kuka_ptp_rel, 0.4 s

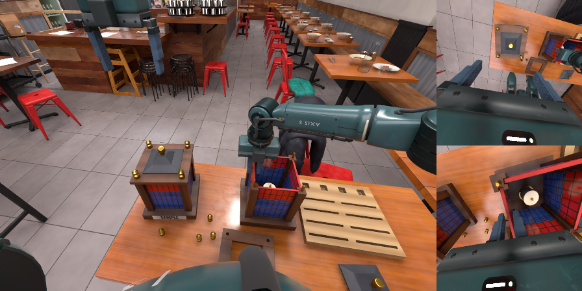R joints 91 13 -105 76 -86 76 -121, 510 -34 196, 0 -1 -100, 6 -100 1, 18. L joints 138 40 -120 81 124 -100 34, 477 263 510, 0 0 -100, 0 -100 0, 110. Torso joints 464. Base. Camera 112 14 639, 74 13 -67, 17 -99 0

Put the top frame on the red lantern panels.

R: PTP_REL {A1 5.35, A2 2.09, A3 2.86, A4 8.64, A5 2.58, A6 4.21, A7 6.49}
L: PTP_REL {A1 -0.05, A2 -0.05, A3 0.00, A4 -0.10, A5 0.00, A6 -0.01, A7 -0.05}
